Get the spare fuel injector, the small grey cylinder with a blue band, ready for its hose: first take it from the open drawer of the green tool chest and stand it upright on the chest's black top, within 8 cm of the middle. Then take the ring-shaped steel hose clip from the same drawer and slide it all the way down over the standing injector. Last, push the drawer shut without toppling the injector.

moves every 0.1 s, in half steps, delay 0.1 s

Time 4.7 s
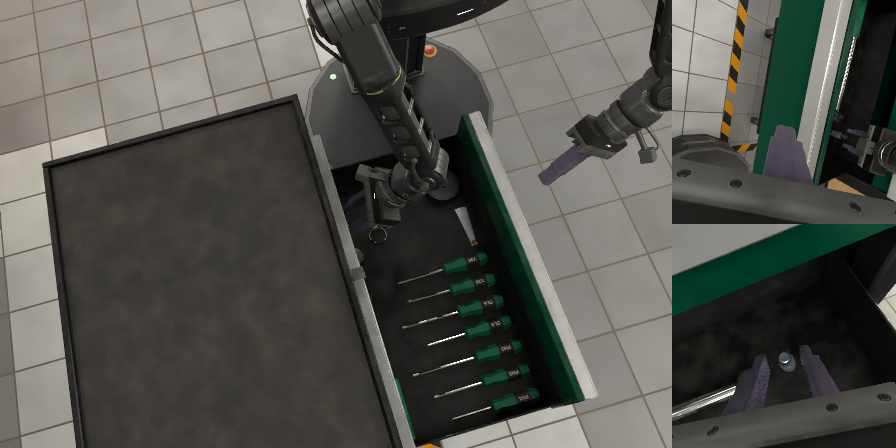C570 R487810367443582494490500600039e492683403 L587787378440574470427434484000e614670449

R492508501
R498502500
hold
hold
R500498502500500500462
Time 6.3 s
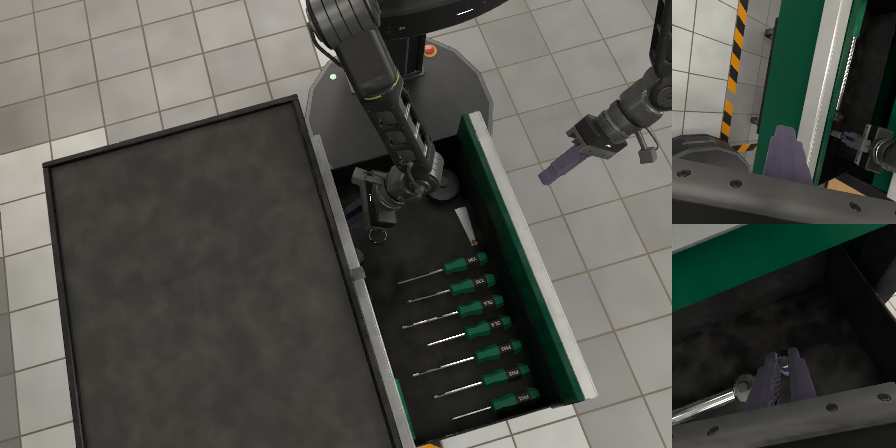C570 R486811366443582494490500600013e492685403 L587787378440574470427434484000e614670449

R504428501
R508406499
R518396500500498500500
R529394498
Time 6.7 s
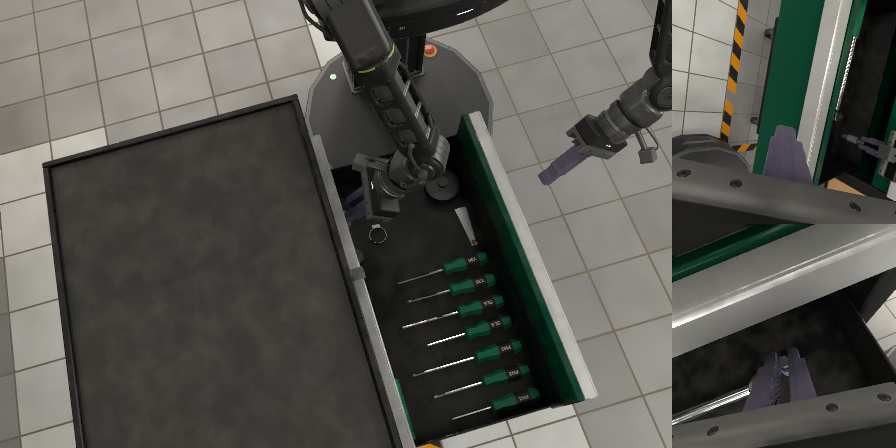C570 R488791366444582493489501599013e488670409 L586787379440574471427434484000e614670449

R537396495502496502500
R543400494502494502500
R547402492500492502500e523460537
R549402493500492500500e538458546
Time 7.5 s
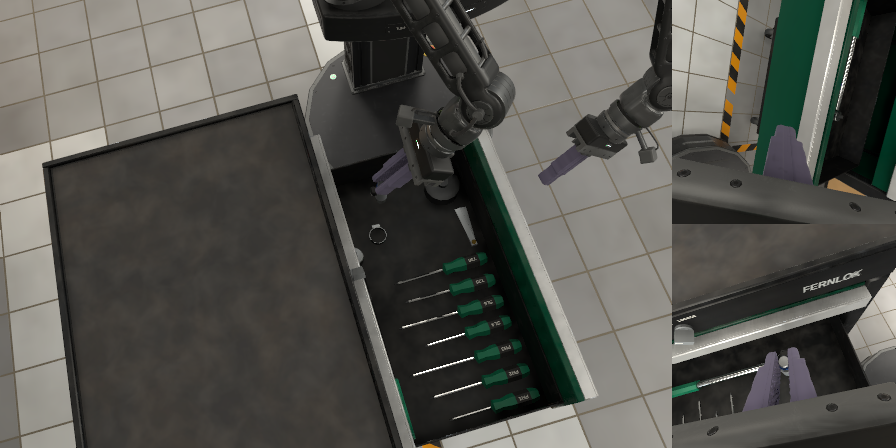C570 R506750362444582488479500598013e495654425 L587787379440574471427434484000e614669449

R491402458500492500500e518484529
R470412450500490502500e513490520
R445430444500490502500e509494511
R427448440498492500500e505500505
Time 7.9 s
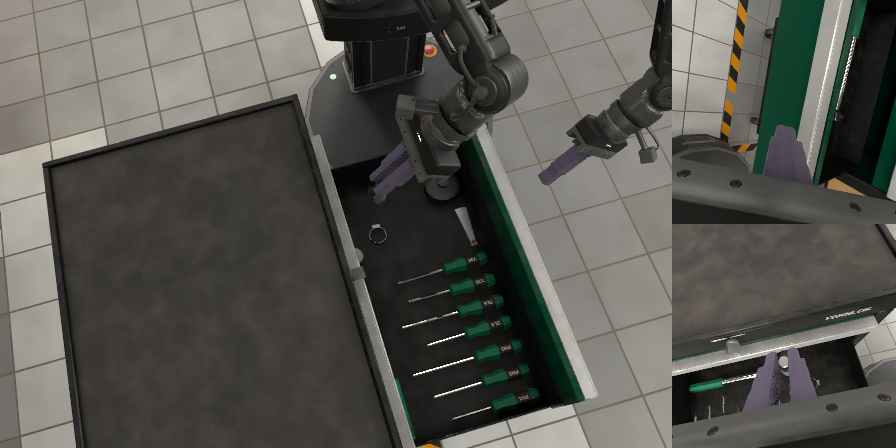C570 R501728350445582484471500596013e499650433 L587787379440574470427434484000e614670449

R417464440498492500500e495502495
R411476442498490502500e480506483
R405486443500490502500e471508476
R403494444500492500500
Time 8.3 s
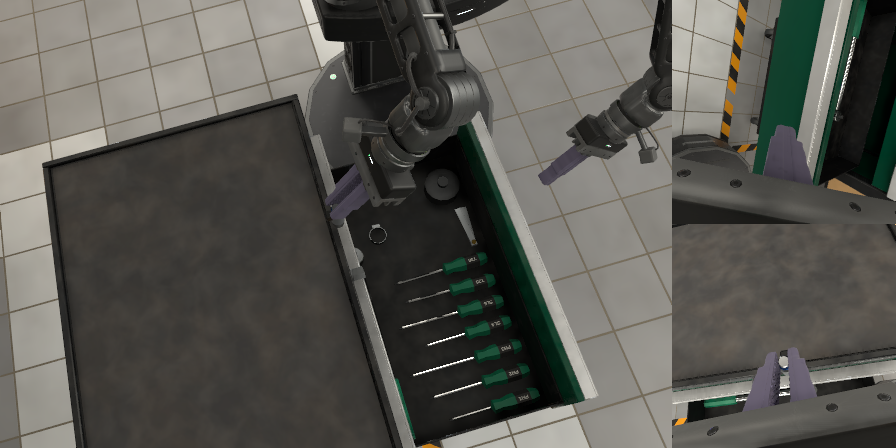C570 R484723338446582481466500594013e497650431 L587787379440574470427434484000e614670449

R404498447498492500500
R404498447498490500500
R404498447498490500500
R404502447498492500500
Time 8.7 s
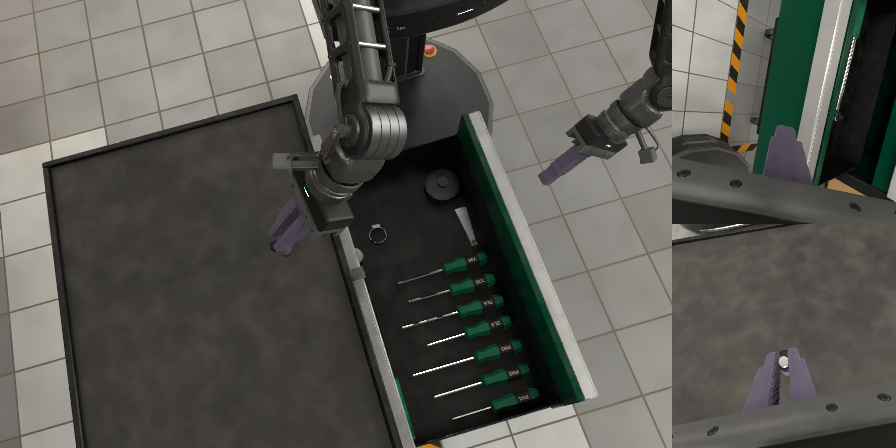C570 R463722326448582478460499592013e489653425 L587787379440574470427434484000e614669449

R408510447498494502500
R414518452
R438528465498498500500
R463534479
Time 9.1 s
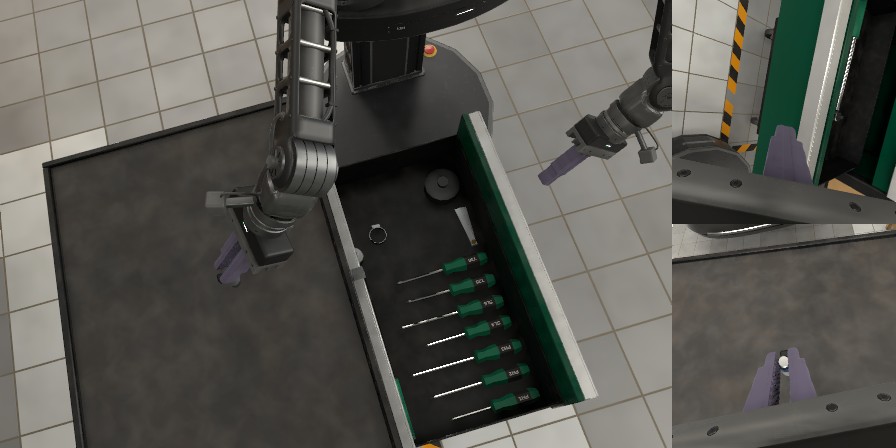C570 R443727313448582475457500590013e481662415 L586787378440574470426434484000e614669449

R485528492
R498520500
R501508504
hold
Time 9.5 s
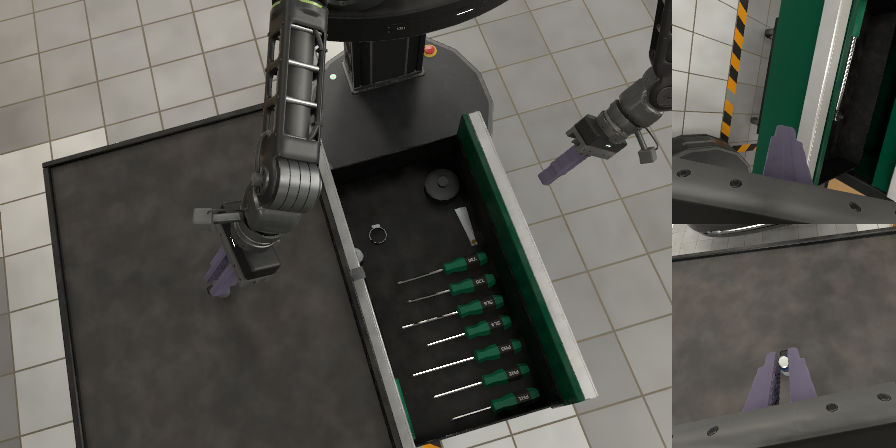C570 R441731312448582475456500590013e481664413 L586787378440574470426434484000e614669449

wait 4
R502498502
hold
hold
hold
R499498504500500500518
hold
hold
hold
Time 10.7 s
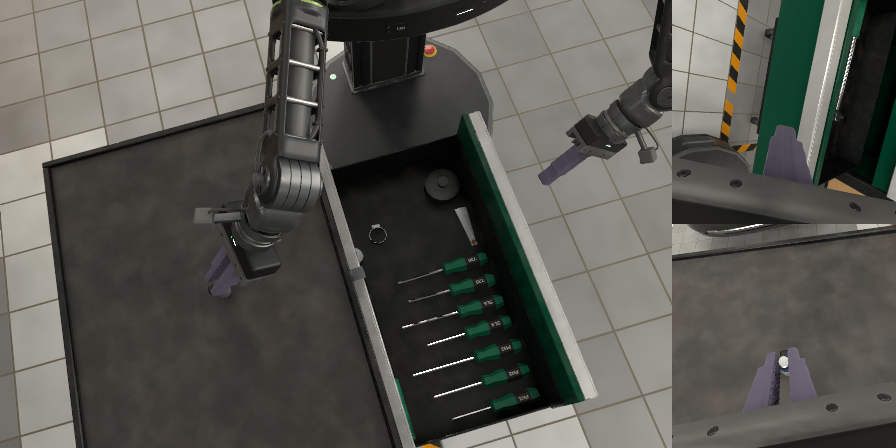C570 R441731312448582475456500590013e481664414 L586787378440574470426434484000e614669449

R502498502
hold
hold
hold
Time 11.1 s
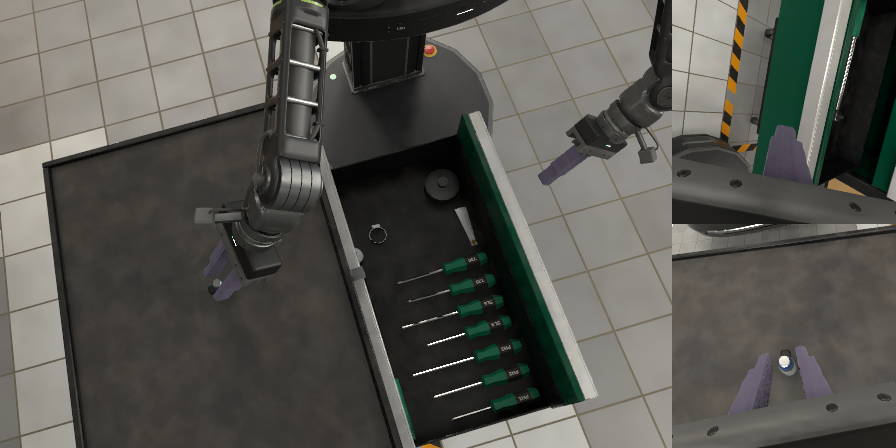C570 R441731312448582475456500590031e481664414 L586787378440574470426434484000e614669449

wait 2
R505480507500500500523
R516464512
R537462527
R559474544500496500500
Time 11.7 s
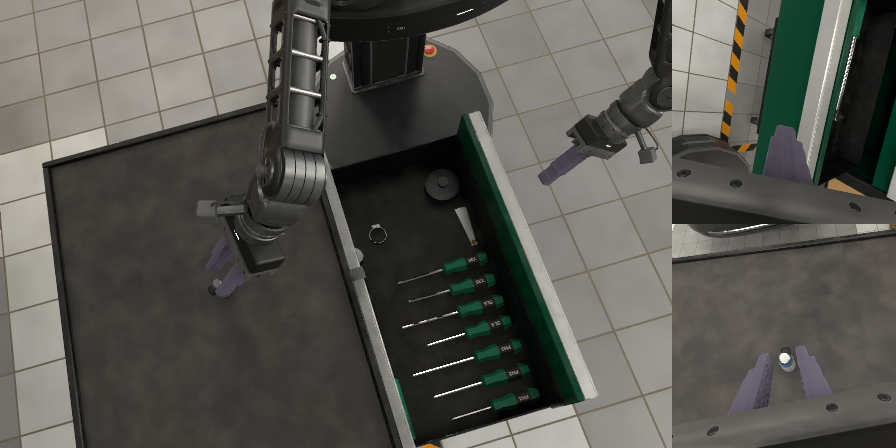C570 R444727314449582475456500590034e481662415 L586787378440574470426434484000e614669449

R575492559502492500500
R582510564502488498500
R586522566504484497500e513460552
R586526566504482497500
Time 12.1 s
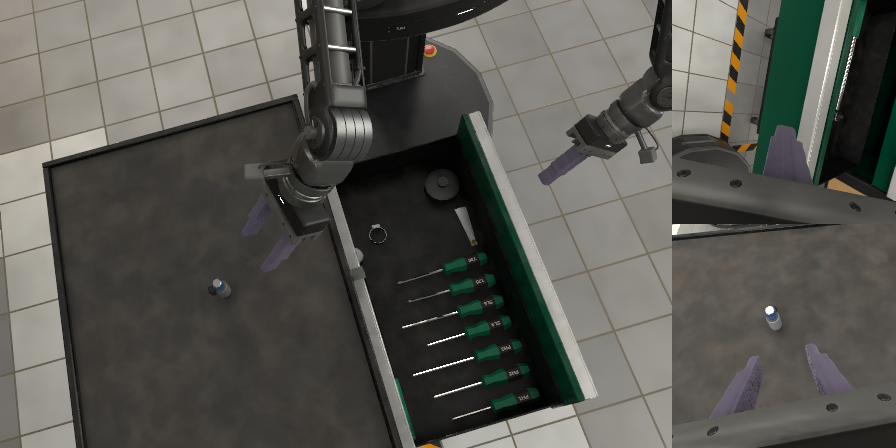C570 R463727328452583471448500585054e484649429 L586787379440574471427434484000e614670449

R584528566504482497500
R584528566504482497500
R584528566505482495500
R584532566505482495500
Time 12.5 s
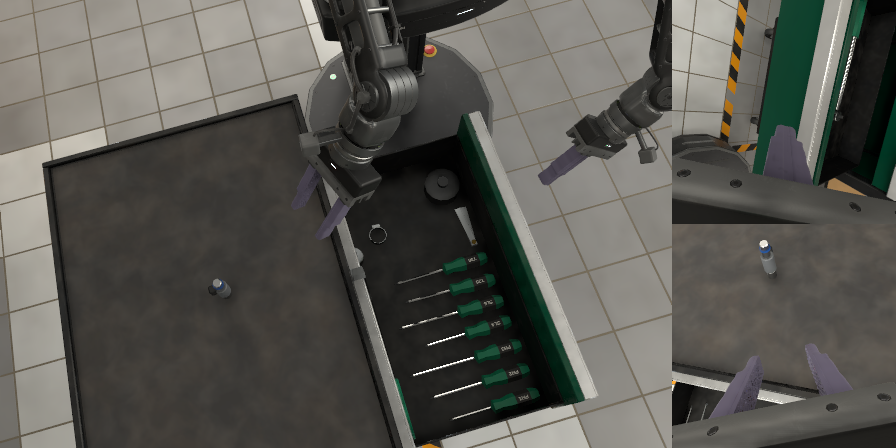C570 R482734342459585467436499577054e484643439 L586787379440574471427434484000e614670449

R578542565504482497500
R572554564504482497500
R561568559504482497500
R549578553504482497500
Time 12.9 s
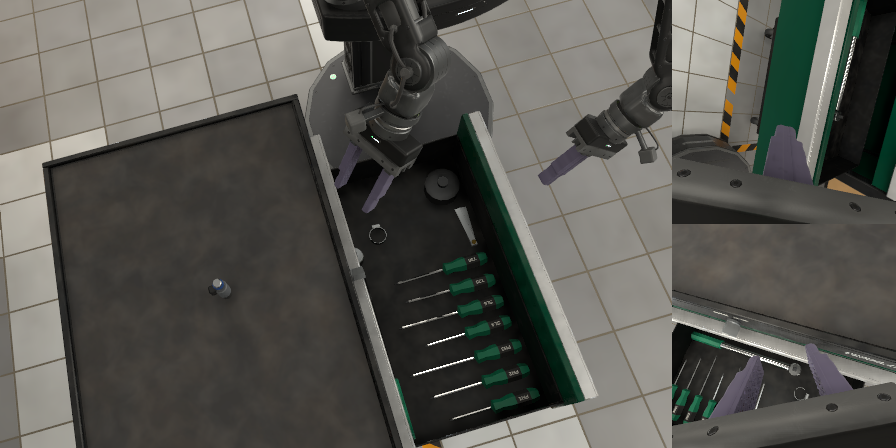C570 R496744354465586464427499569054e484642443 L587787379440574471427434484000e614670449

R538588548505482495500
R530596544505482495500e538510487
R523598541504482497500
R519598539504480497500
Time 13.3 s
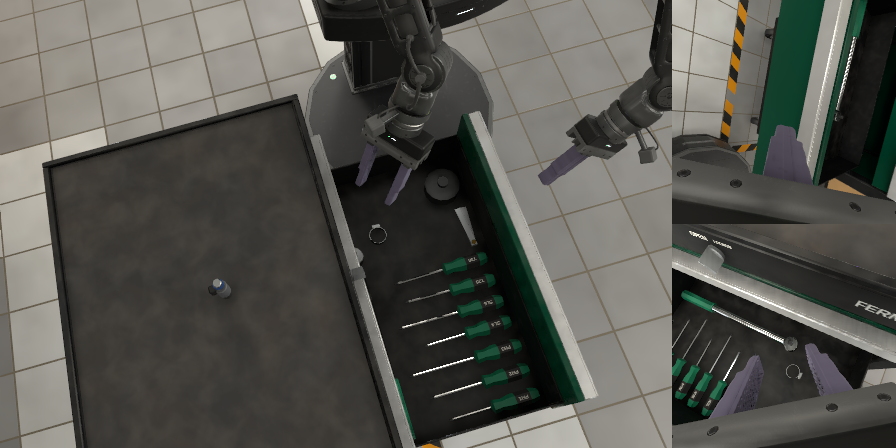C570 R504764364472588462419499558054e491643441 L587787379440574470426434484000e614670449

R517600537503480494500
R516602532503482494500
R515604524503484496500
R510606517503486496500
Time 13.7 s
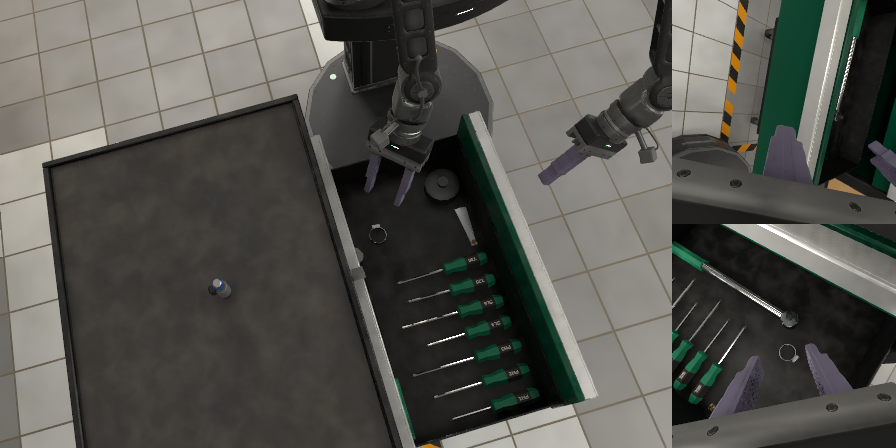C570 R508787371479590461411499546054e506649436 L587787379440574470426434484000e614669449

R501596506e664610526
R495580493500496498500e637622531
R494562481e589606516
R492548483e543572496
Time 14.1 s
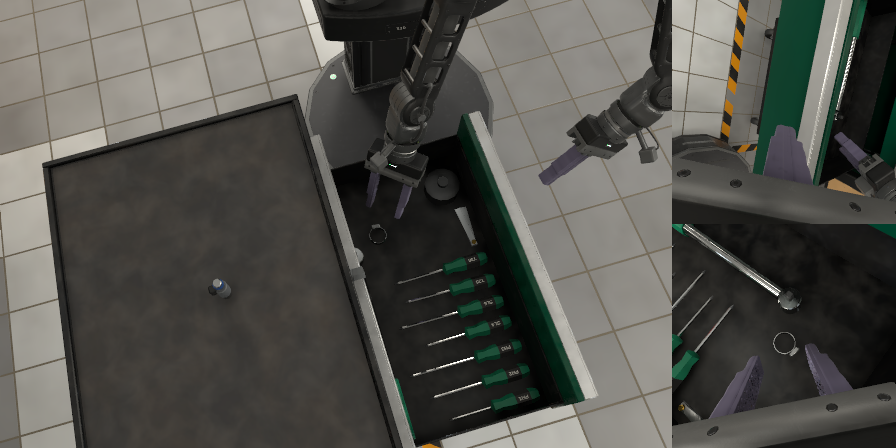C570 R508807371482591461409500541054e537672439 L587787379440574470427434484000e614670449

R493528489 L498498502
R496512497
R500500500
hold
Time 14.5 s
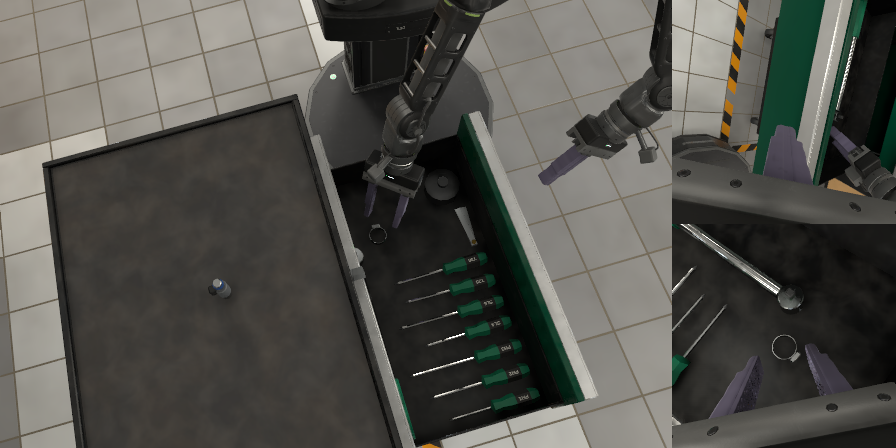C570 R507813369483591461409500541054e543682439 L587787379440574470427434484000e614669449

hold
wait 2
R496500499
hold
hold
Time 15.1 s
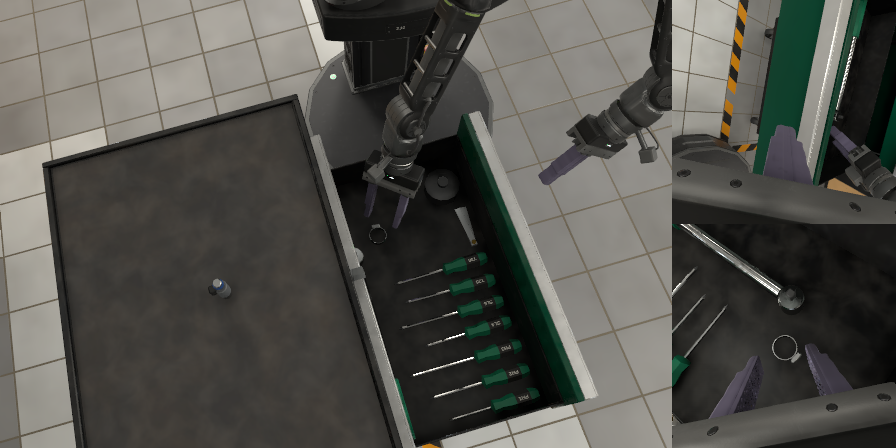C570 R507813369483591461409500541054e543682439 L587787379440574470427434484000e614669449

R498500502
R497514496
R491532489
R488548482
R487556478
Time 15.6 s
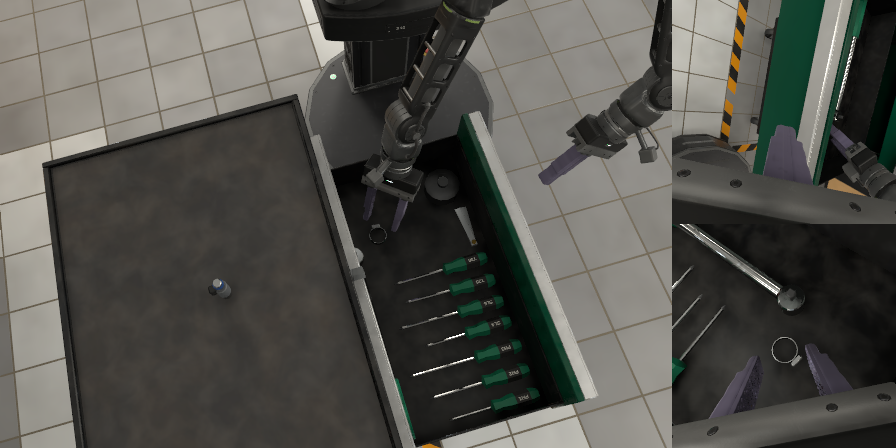C570 R506816368483591461409500541054e544687437 L587787379440574470427434484000e614669449

R490546483
R493528489
R497512496
hold
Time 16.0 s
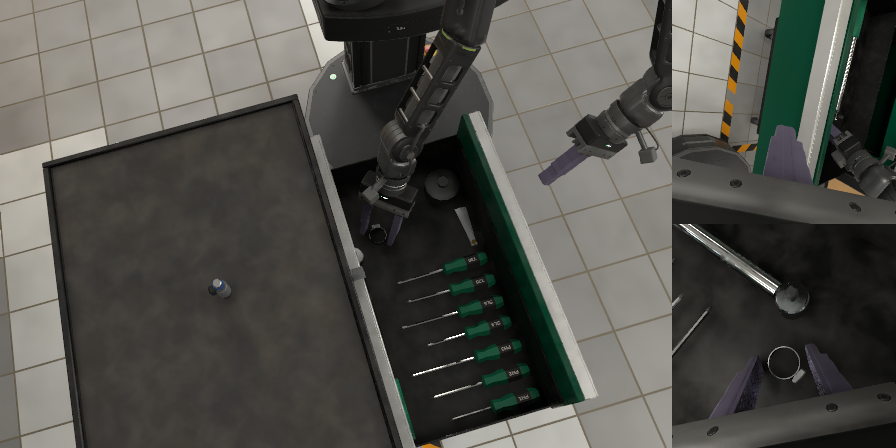C570 R504826363483591461409500541054e545698433 L587787379440574470427434484000e614669449

hold
R498500502500500500460
R498500502500500500460
R498498502500500500460
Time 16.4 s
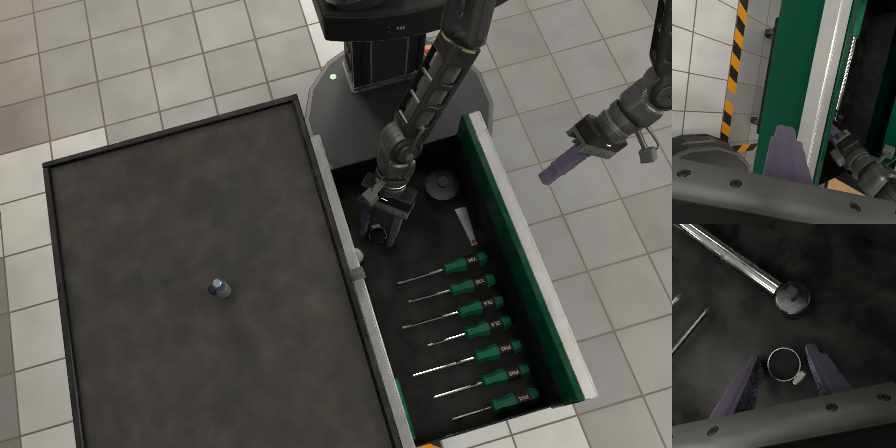C570 R504827363483591461409500541052e545698433 L587787379440574470427434484000e614669449

R498498502500500500460
R498498502500500500460
hold
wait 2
R500480500
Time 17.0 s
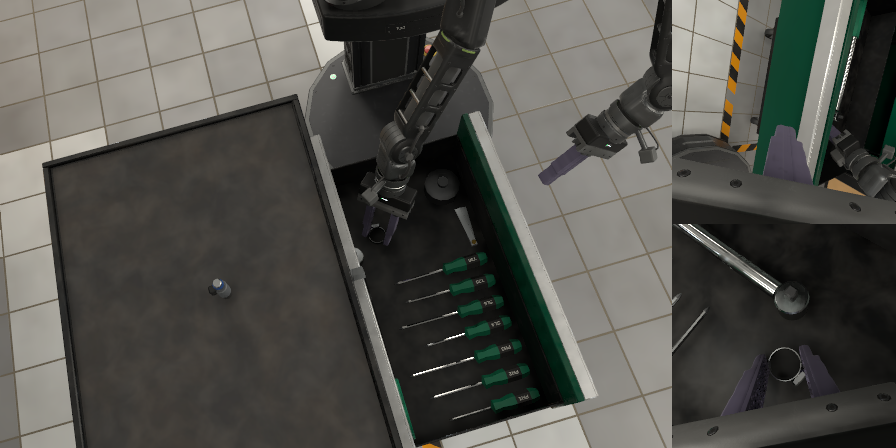C570 R504827363483591461409500541039e545698433 L587787379440574470427434484000e614669449

R500456500
R500428500
R498410500
R498412500
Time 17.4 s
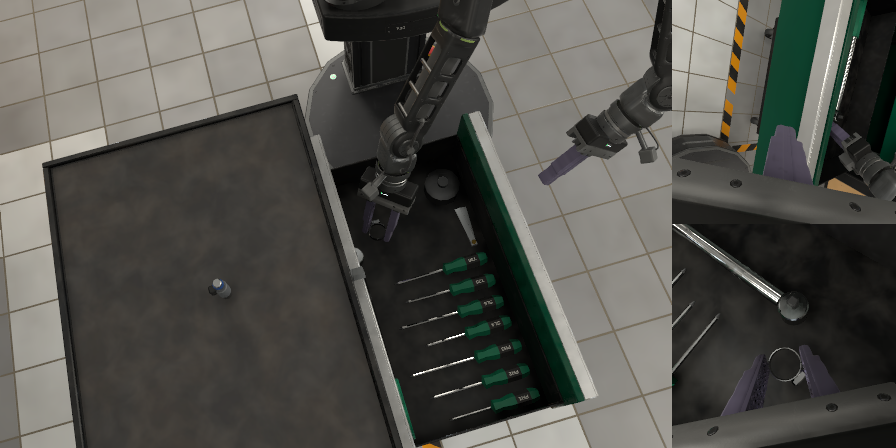C570 R505815363483591461409500541039e539681433 L587787379440574470427434484000e614669449

R498422498
R501422492500502500500
R500406486
R498392486500504500500
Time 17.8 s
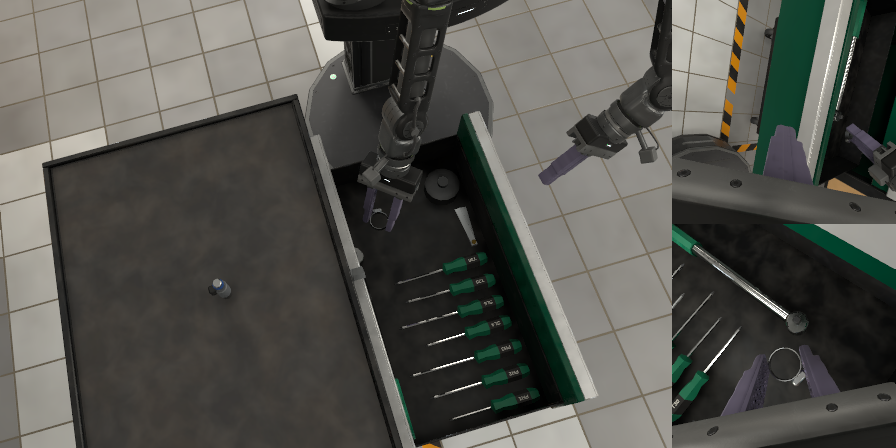C570 R505796362482590461409500542039e507657426 L587787379440574471427434484000e614670449

R502392488502506500500
R502394484
R497394479500504500500
R491394477500506500500
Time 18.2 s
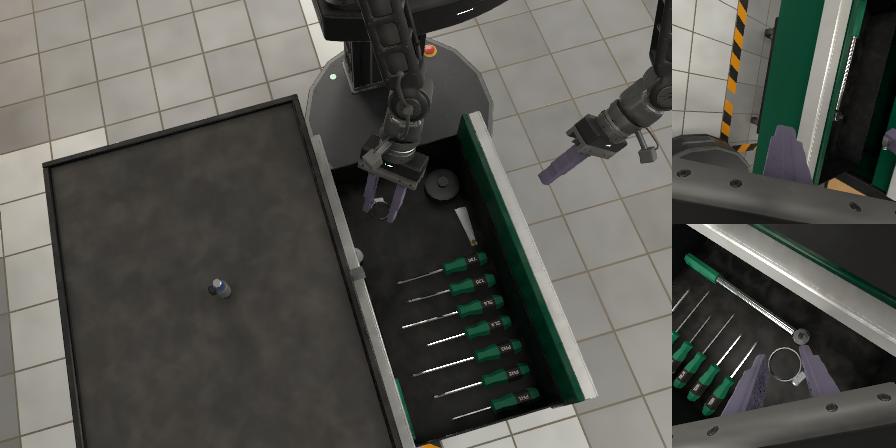C570 R505776359481590462410500544039e490649431 L587787379440574471427434484000e614669449

R483398474
R476400469500504500500
R465406463500506500500
R453412457500506500500
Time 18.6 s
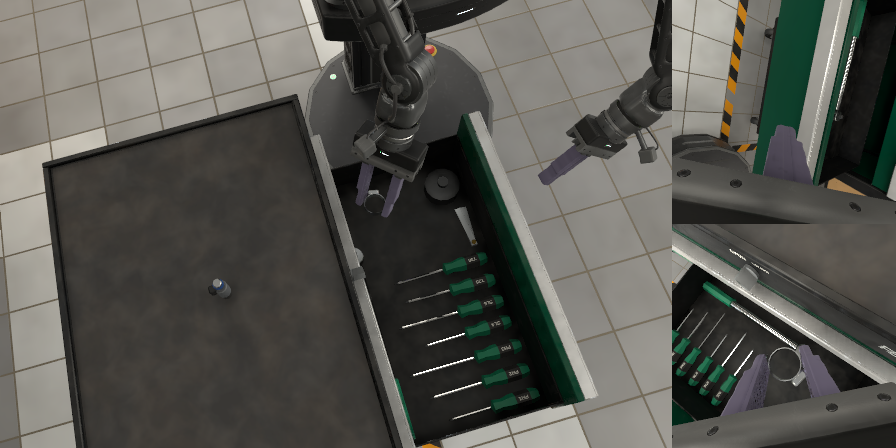C570 R501750351480590462412500547039e477643439 L587787379440574470427434484000e614670449

R444422454500504500500
R436430453500504500500
R424440449500506500500
R416452446
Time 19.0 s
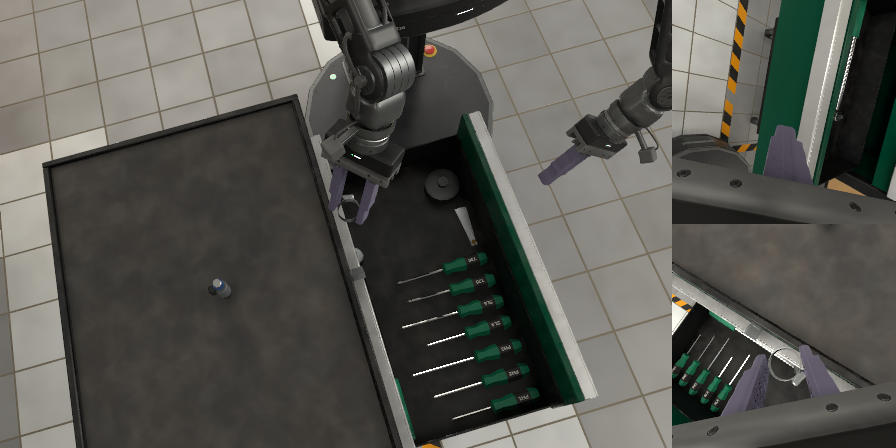C570 R490735342479591463413500550039e473643440 L587787379440574470427434484000e614670449

R412464446498504502500
R410472448498506502500
R408480447
R406484447498504500500
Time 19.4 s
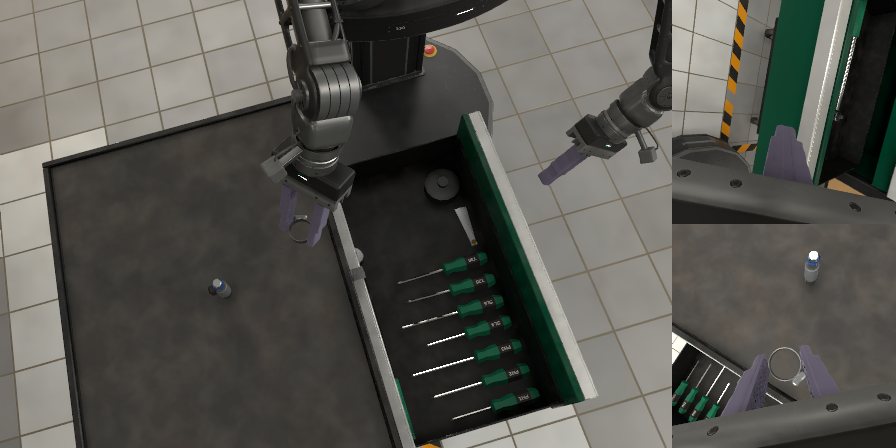C570 R468726328477591465416500554039e470647434 L586787379440574470426434484000e614669449

R406486447498504500500
R408488449498504500500
R417494455
R432500463
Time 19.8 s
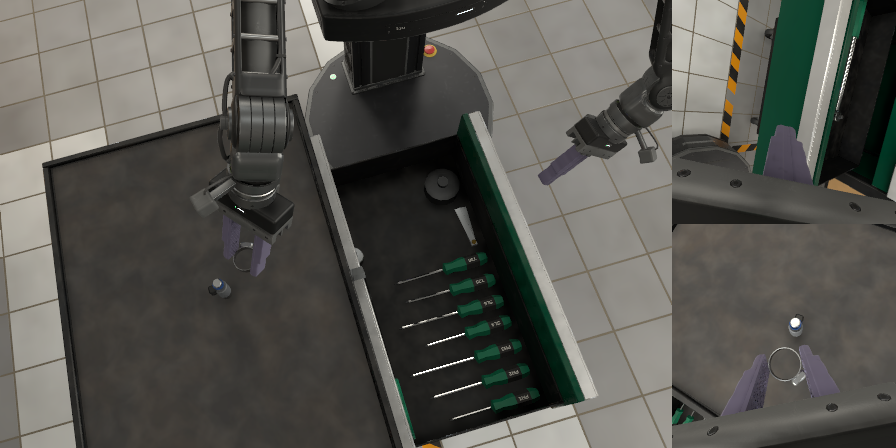C570 R450724318477591465417500556039e468653426 L586787379440574470426434484000e614669449

R459508478
R481510491
R494504499
hold
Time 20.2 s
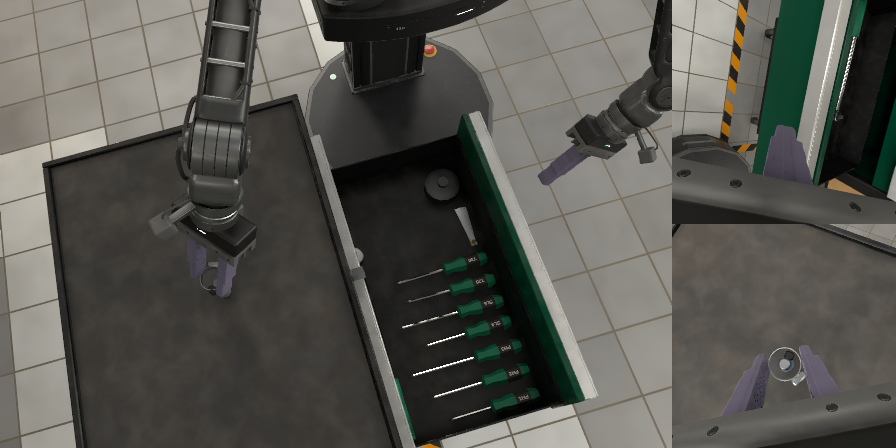C570 R440726312477591465417501556039e465659420 L586787379440574470426434484000e614669449

R500498502
hold
R500502502
R500510502
R498522500
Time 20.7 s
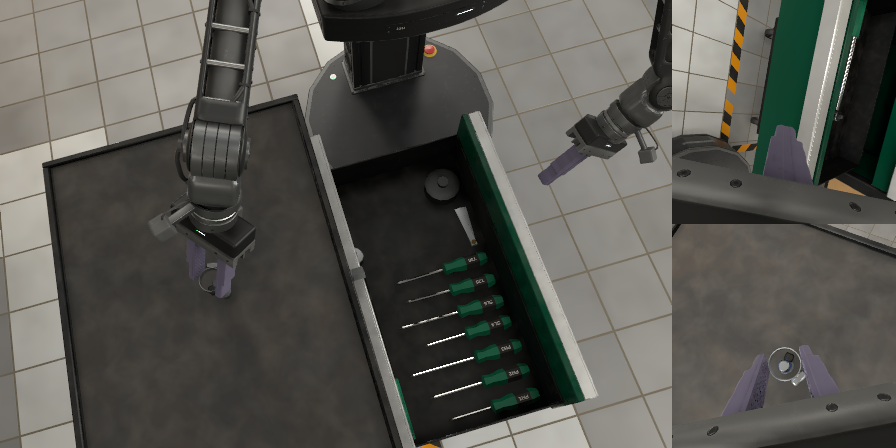C570 R440726312477591465417501556039e465659420 L586787379440574470426434484000e614669449

R498528500
R500532500e509508491
R500532502
R502530502
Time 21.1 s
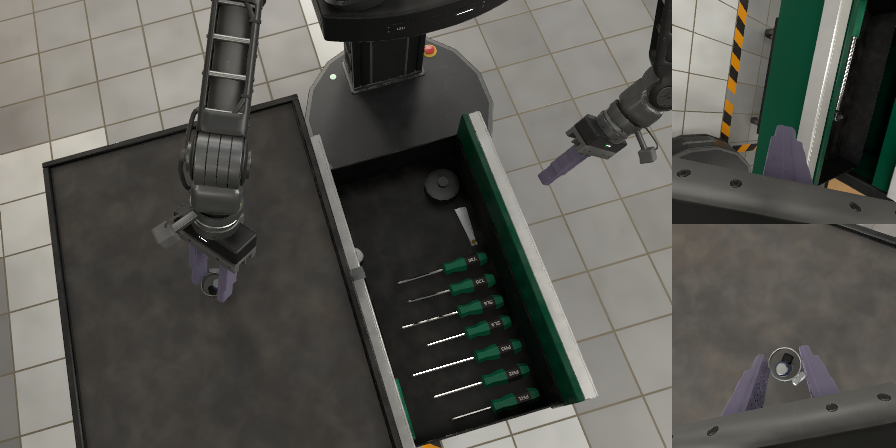C570 R439733311477591465417501556039e466660419 L586787379440574470426434484000e614669449

R499530504
R500532502
R500532502
R500528502
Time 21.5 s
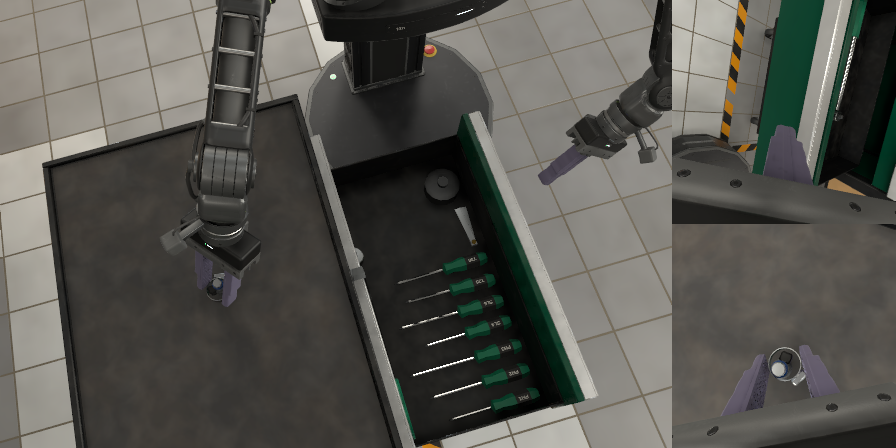C570 R439741311477591465417501556039e466662418 L586787379440574470426434484000e614669449

R501524504
R501516504
R500506502
hold
